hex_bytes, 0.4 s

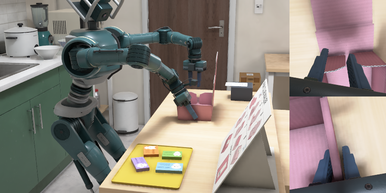R 215 584 1741, 52 83 -19, -20 -10 -97, 18. L 246 505 2015, 1 100 0, 85 -1 -53, 34. Base. Camera 609, -1 27 96, 100 2 0

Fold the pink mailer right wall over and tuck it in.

800800800800800800D619AE70C8247FD7F4B8AFFF800800800
